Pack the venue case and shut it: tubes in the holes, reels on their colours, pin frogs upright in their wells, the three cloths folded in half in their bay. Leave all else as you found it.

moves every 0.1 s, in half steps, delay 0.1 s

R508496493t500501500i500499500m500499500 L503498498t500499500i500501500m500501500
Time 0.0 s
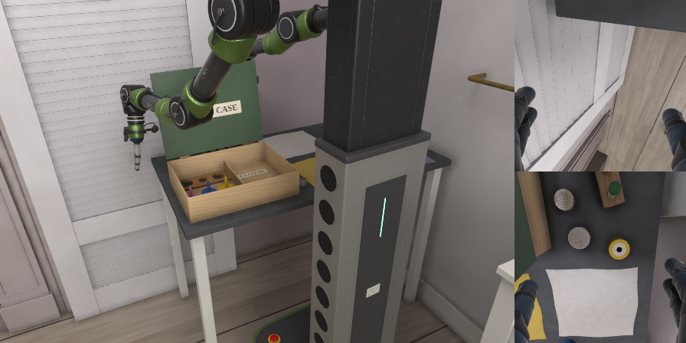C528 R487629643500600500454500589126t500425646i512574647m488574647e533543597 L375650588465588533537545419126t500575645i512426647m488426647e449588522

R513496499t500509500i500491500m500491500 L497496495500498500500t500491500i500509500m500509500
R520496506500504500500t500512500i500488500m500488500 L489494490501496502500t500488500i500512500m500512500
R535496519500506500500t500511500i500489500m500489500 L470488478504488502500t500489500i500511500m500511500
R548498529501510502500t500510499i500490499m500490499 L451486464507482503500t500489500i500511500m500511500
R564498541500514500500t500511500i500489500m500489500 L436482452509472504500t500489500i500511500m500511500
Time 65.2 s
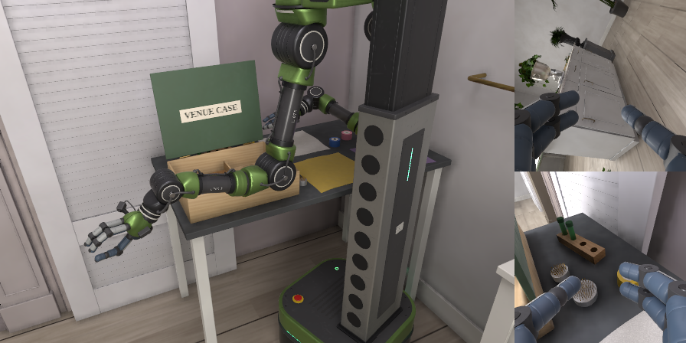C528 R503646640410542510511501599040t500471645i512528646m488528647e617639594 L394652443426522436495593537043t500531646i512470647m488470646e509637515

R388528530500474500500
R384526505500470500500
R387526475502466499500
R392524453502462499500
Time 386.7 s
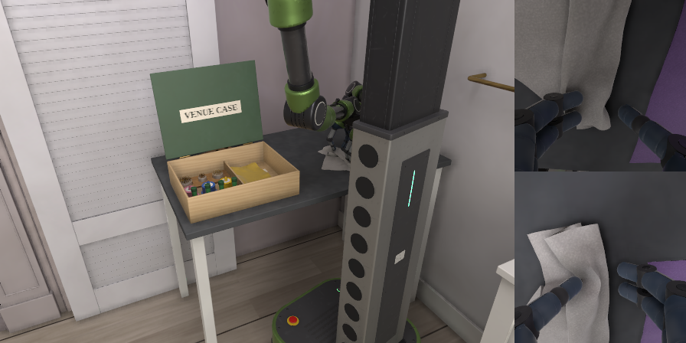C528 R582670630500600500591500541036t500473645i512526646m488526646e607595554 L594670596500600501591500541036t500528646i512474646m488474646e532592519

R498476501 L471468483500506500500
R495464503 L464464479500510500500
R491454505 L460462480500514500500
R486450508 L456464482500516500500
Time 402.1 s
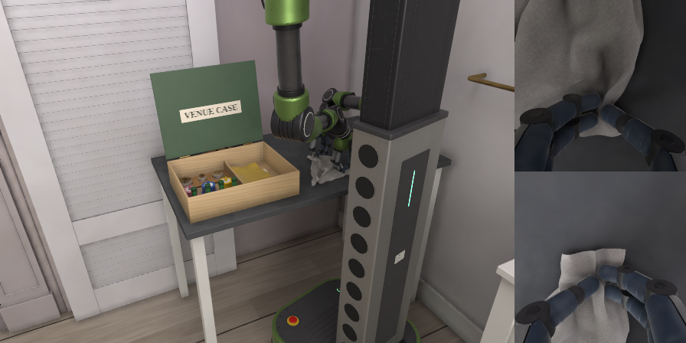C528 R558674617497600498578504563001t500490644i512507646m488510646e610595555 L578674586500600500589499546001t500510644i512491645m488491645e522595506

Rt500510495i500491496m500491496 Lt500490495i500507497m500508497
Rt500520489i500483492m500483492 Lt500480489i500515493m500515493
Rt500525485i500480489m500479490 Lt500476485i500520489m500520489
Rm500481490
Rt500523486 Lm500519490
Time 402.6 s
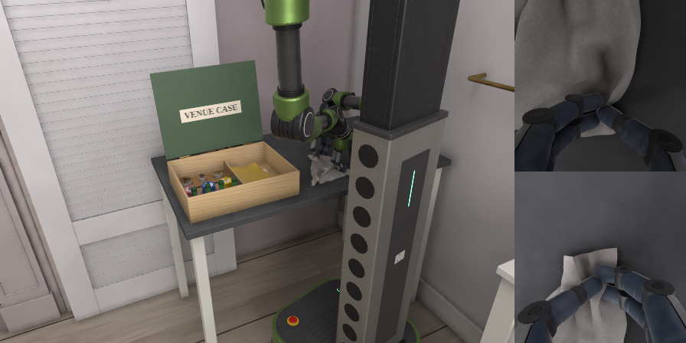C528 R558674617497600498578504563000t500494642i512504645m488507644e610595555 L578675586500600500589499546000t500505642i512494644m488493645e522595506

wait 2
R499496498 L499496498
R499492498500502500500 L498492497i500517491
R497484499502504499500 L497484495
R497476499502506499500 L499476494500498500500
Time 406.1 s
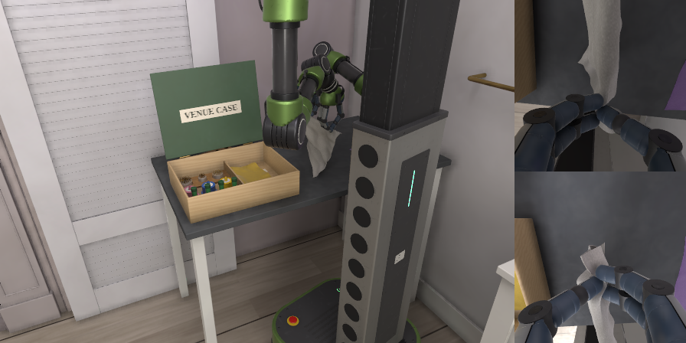C528 R544627614500600500590500543000t500494642i512504645m488507644e612595556 L561627578501600501590499543000t500505642i512495644m488493645e516595492

R466454486 L464456479
R469464488501502502500 L471466483
R479474492 L478476487
R485484495 L488486491
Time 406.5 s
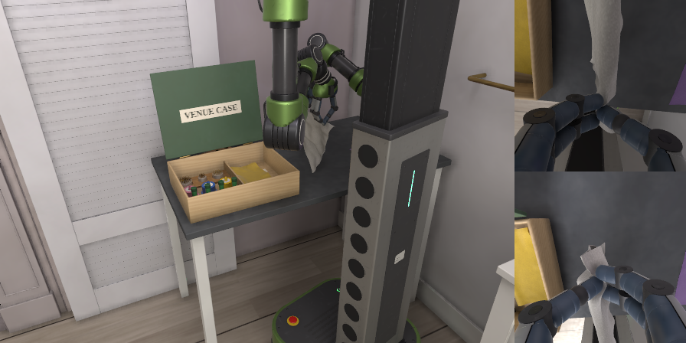C528 R538619612500600500591500542000t500494642i512504645m488507644e610595560 L555619575501600501591499542000t500505642i512495644m488493645e515595490

L494492494500502500500
R497496499
hold
hold
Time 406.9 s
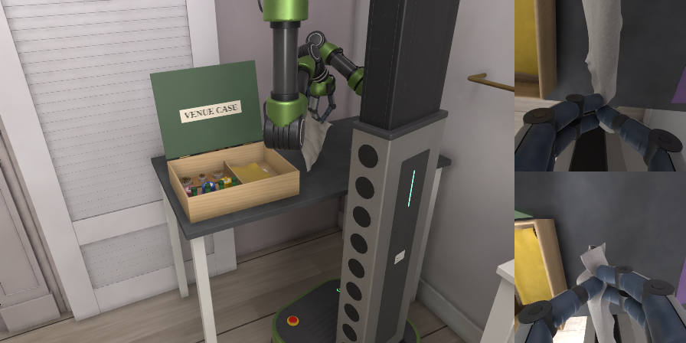C528 R537618611500600500591500541000t500494642i512504645m488507644e609595561 L553618574501600501591499541000t500505642i512495644m488493645e516595490

hold
hold
hold
hold
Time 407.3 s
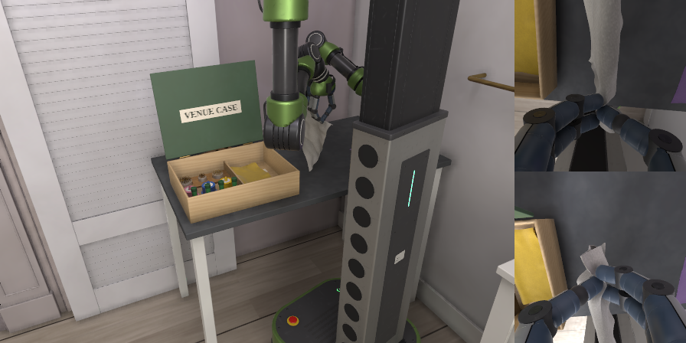C528 R537618611499600500591500541000t500494642i512504645m488507644e609595561 L553618574501600501591499541000t500505642i512495644m488493645e516595490

hold
R500494500 L503494498
R500480500e498482504 L503480498e500482500
R500460500e498464504 L503462498e501464502
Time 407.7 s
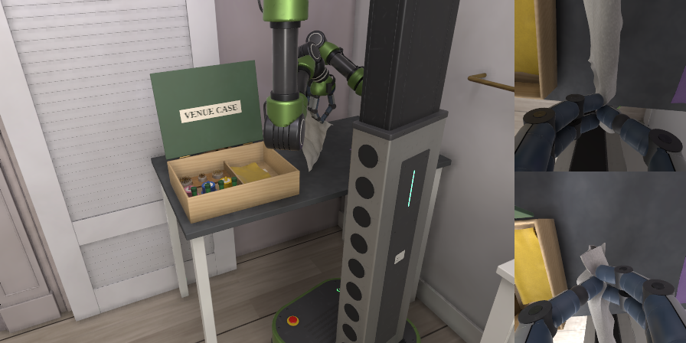C528 R537617611500600500591500541000t500494642i512504645m488507644e609595561 L553617574501600501591499541000t500505642i512495644m488493645e516595490

R499442503e496450505 L502444496e501450502
R500438500e496448505 L502440496e499448503
R500444500e496448505 L502444496e501448502
R500448500e498448501 L502448496e500448500
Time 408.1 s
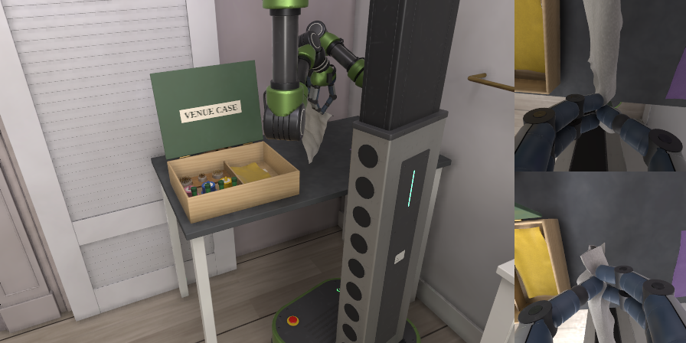C528 R537608611500600500591500541000t500494642i512504645m488507644e608588562 L553608574501600501591499541000t500505642i512495644m488493645e516588490

R501454502e500448500 L503454498e499448498
R501464502e503450498 L503466498e499450494
hold
hold
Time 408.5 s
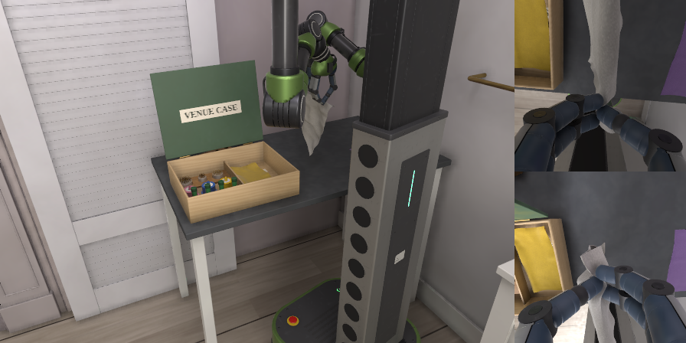C528 R537600611500600500591500541000t500494642i512504645m488507644e609579562 L553601574501600501591499541000t500505642i512495644m488493645e516579490

R500500500
L501500497
hold
hold
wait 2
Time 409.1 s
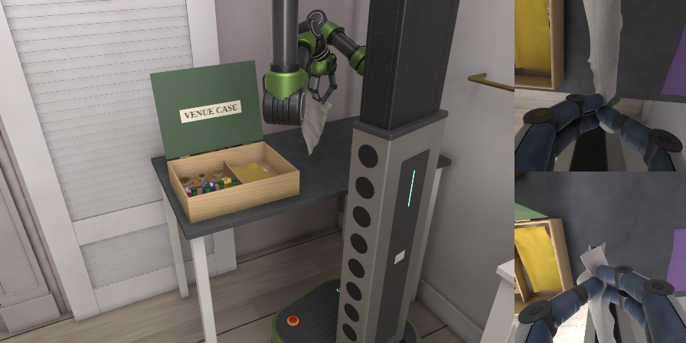C528 R537600611499600500591500541000t500494642i512504645m488507644e609578561 L553600574501600501591499541000t500505642i512495644m488493645e516577490

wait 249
R497506499 L500508496
R493514497 L496516493
R489532493 L491532489
R484546489 L486548488
R482562485502502499500 L482564485498500501500
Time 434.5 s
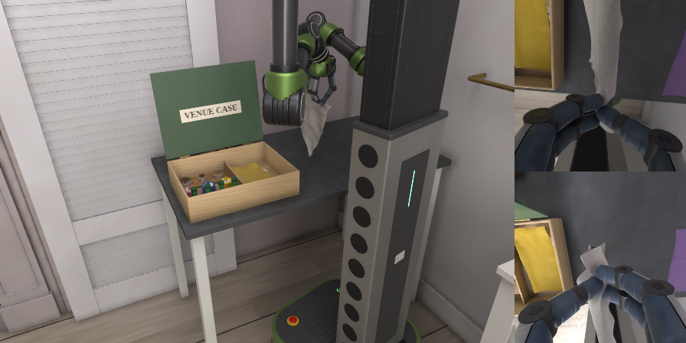C528 R536602611500600500591500541000t500494642i512504645m488507644e609578561 L552602574501600501591499541000t500505642i512495644m488493645e515577488

R482574485 L482574485
R486582488 L485580486
R489584490500500500500 L490584487
R497582495 L496586493
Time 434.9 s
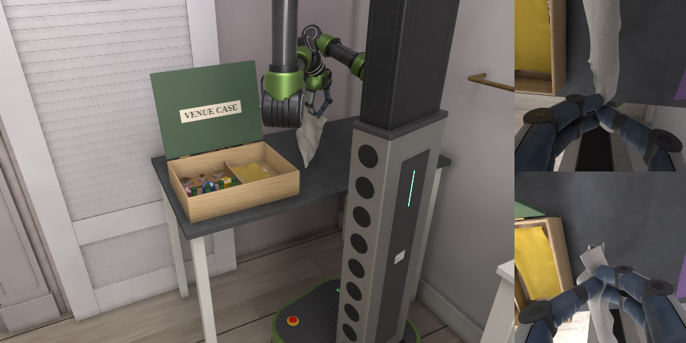C528 R533614608501600500591499541000t500495642i512504645m488507644e611577559 L549614572500600500591500541000t500505642i512495644m488493645e514576483

R502582499 L502586496
R508582502 L510586501
R514582503 L514586503
R519582508 L518586506
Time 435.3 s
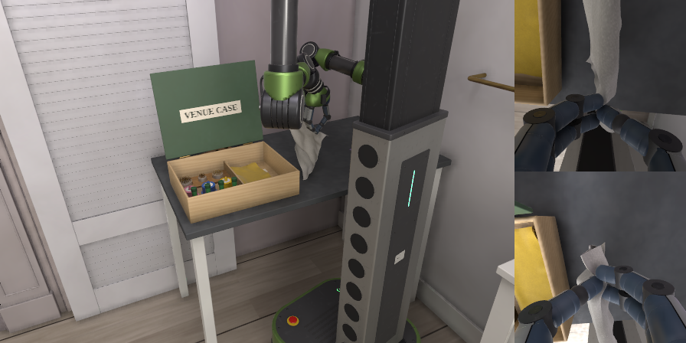C528 R533628608501600500591499541000t500495642i512504645m488507644e613577558 L549628571500600500591500541000t500505642i512495644m488493645e514576480

R521580508 L520584506
R522580510 L524582509
R525578511 L526582508
R526578512 L527582510
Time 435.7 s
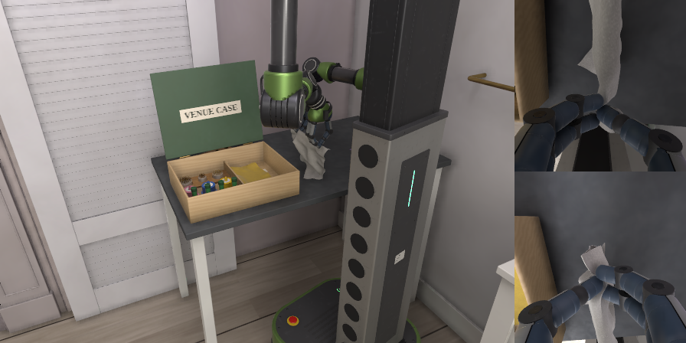C528 R536643609501600500591499541000t500495642i512504645m488507644e613577557 L552642573500600499591500541000t500505642i512495644m488493645e514576483

R529576513 L530582510
R533574515 L533578513
R538570517 L540572516
R548556522 L550558521
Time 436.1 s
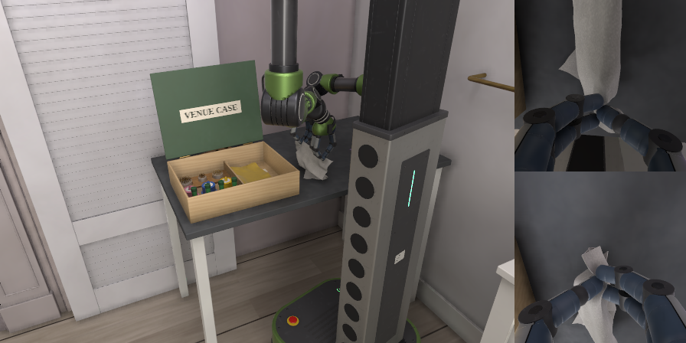C528 R541656612500600500591500541000t500495642i512504645m488507644e612577557 L556656575500600499591500541000t500505642i512495644m488493645e515577489

R558542526 L559546525
R559532528 L560536527
R551528523 L553532522
R532532514 L533534513
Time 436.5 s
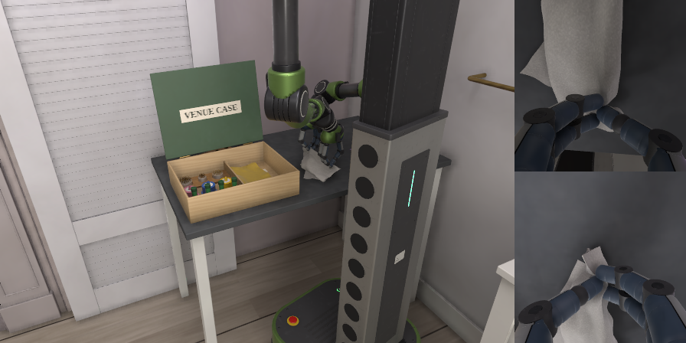C528 R550665616500600500591500541000t500495642i512504645m488507644e611577557 L565665579500600500591500541000t500505642i512495644m488493645e518578498

R512534504 L514536503
R502530499 L501532497
R496520498 L497524495
hold
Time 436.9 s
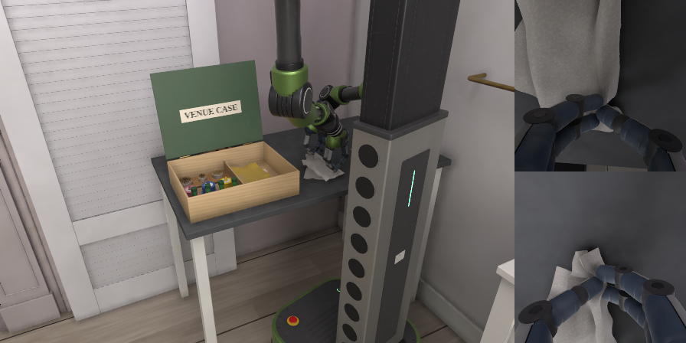C528 R554671618500600500591500541000t500495642i512504645m488507644e610577558 L569671581500600500591500541000t500505642i512495644m488493645e520577504

hold
R501500497
hold
hold
Rt500519488i500484491m500484492
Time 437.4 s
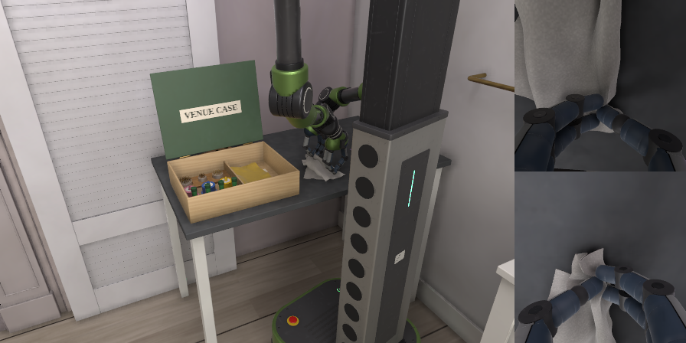C528 R553672618500600500591500541000t500495642i512504645m488507644e609577559 L569672581500600500591500541000t500505642i512495644m488493645e521577504

Rt500505496i500498497m500497497
Rt500487502i500514501m500512501 L501500497
Rt500481503i500520502m500517502
Rt500479504i500520503m500518503
Rt500489502i500511502m500510502
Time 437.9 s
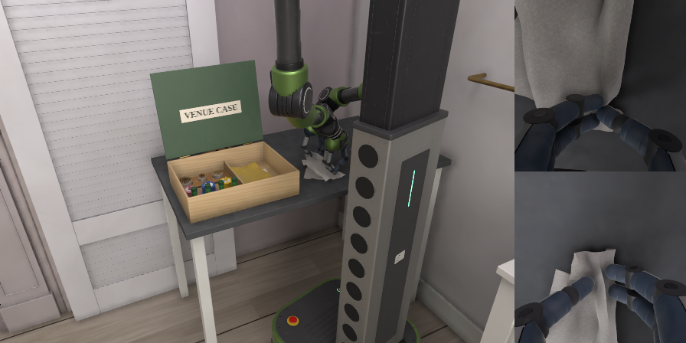C528 R553672618500600501591500541019t500481644i512518646m488518646e609577559 L569672581500600500591500541000t500505642i512495644m488493645e521577504

Rm500503501
Ri500501500
Rt500501500i500499500
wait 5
R499492498
R499484498
R499466498
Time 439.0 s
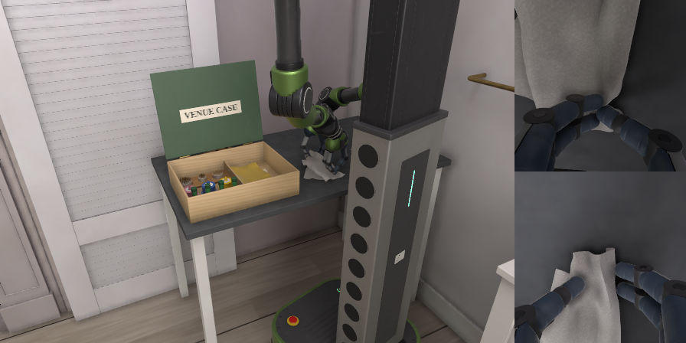C528 R553672618500600500591500541031t500475645i512524647m488524647e609577559 L569672581500600500591500541000t500505642i512495644m488493645e521577504

R497452499
R489440502500502500500
R481434500500504500500
R467440496500508500500
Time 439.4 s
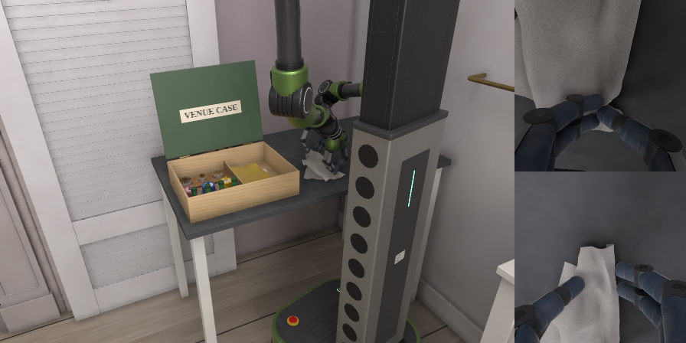C528 R552664618500600500592500540031t500475645i512524647m488524647e611577557 L569672581500600500591500541000t500505642i512495644m488493645e521577504

R458450493500510500500
R457466491500510500500
R462476490500510500500
R472484491
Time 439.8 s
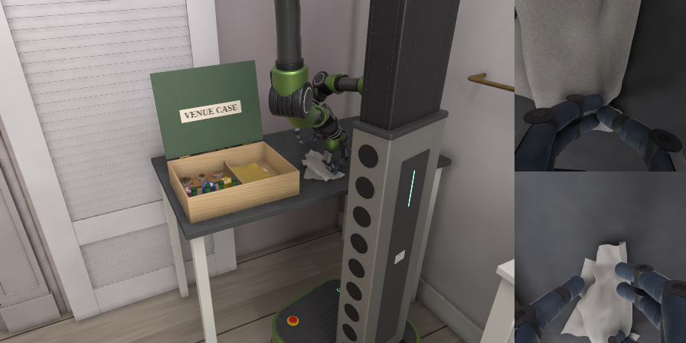C528 R546656617501600500594499535031t500475645i512524647m488524647e612577556 L569672581500600500591500541000t500505642i512495644m488493645e521577504

R481490495
R491494496500502500500
R496498498
hold
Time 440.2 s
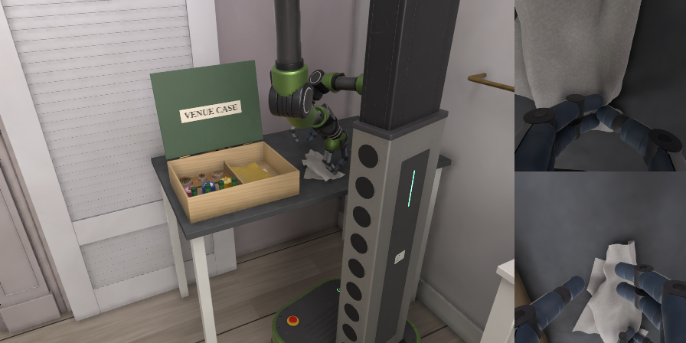C528 R542654617501600500595499533031t500475645i512524647m488524647e612577557 L569672581500600500591500541000t500505642i512495644m488493645e521577504

hold
R504500500501498502500t500504500i500496500m500496500
R511502503501496502500t500505499i500495499m500495499
R520506509498494501500t500503500i500497500m500497500
R527510514498490501500t500506498i500494498m500494498
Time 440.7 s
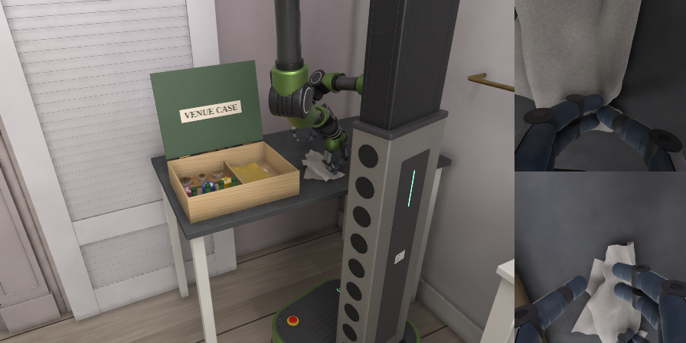C528 R543654617500600501594500534024t500479645i512520647m488521647e612577557 L569672581500600500591500541000t500505642i512495644m488493645e521577504

R535516519498486501500t500500501i500501500m500499500
R538524521501486502500i500501500m500501500
R536534521500488500500m500502501
R528540516500490500500t500499500
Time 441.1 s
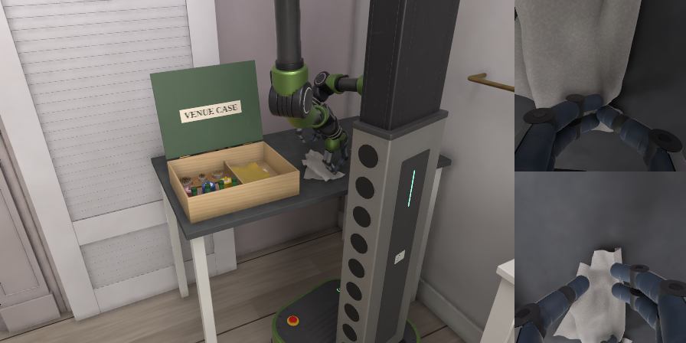C528 R549658621499600500591501540023t500480646i512519646m488519646e610577558 L569672581500600500591500541000t500505642i512495644m488493645e521577504

R518544510
R509544504
R504540500
R502532499
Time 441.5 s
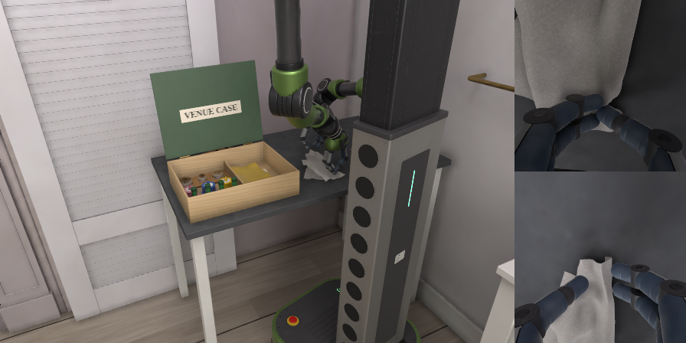C528 R552666623499600499590501544024t500479645i512520646m488520647e608578561 L569672581500600500591500541000t500505642i512495644m488493645e521577504

R501522497
R501514497
hold
hold
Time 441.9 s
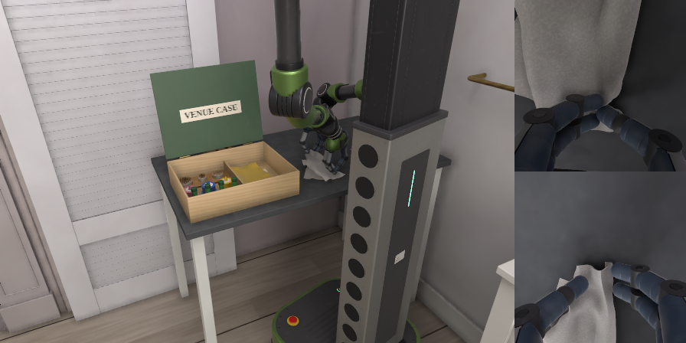C528 R552670623499600499590501544024t500479645i512520646m488520647e607578562 L569672581500600500591500541000t500505642i512495644m488493645e521577504

hold
Rt500504500i500497500m500495500
Rt500505500i500496500
Rt500505500i500496500m500495500
Rt500505500i500496500m500494500
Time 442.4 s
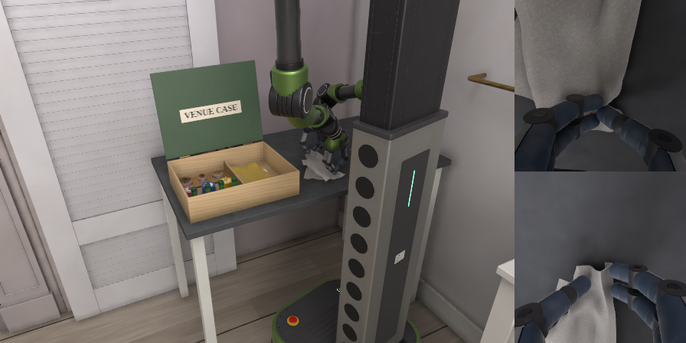C528 R552670623499600500590501544017t500483645i512517646m488516647e607578563 L569672581500600500591500541000t500505642i512495644m488493645e521577504

Rt500505500i500496500m500495500
Rt500505500i500496500m500494500
Rt500505500i500496500m500494500
Rt500505500i500496500m500494500
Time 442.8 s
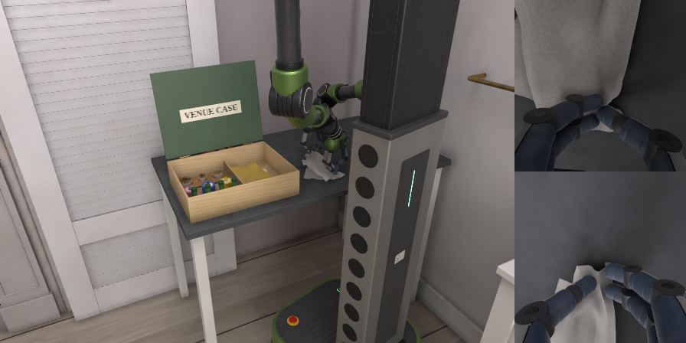C528 R552670623499600499590501544006t500488645i512513646m488510647e607578562 L569672581500600500591500541000t500505642i512495644m488493645e521577504

Rt500505500i500496500m500494500
Rt500505500i500495500m500494499
Rt500505500i500495500m500494499
Rt500506499i500495500
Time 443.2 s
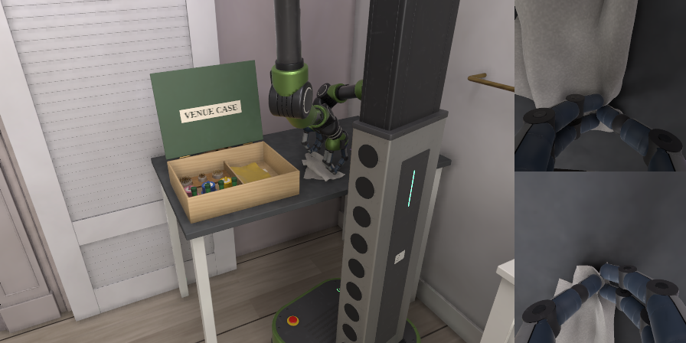C528 R552670623499600499590501544000t500493646i512508647m488506648e607578562 L569672581500600500591500541000t500505642i512495644m488493645e521577504

Rt500502499i500495500
Ri500494500m500496499
Rt500504498i500497499m500496498
Rt500516493i500490495m500488494
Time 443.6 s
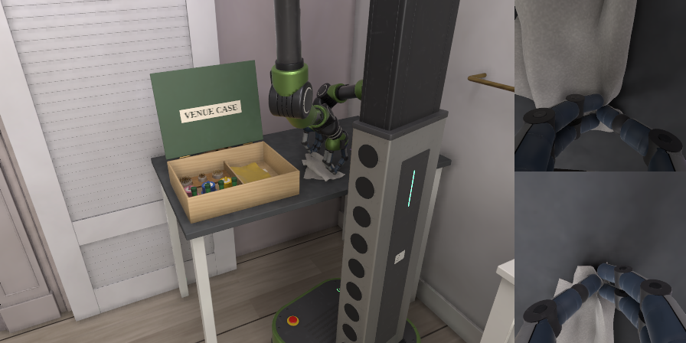C528 R552670623499600499590501544000t500492647i512506648m488505648e607578562 L569672581500600500591500541000t500505642i512495644m488493645e521577504

Rt500526485i500482489m500479489
Rt500533478i500475485m500473484
hold
hold
Ri500477486
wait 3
R501494497 L501494497
R498488497 L498486497
R497478495502502499500 L497474495
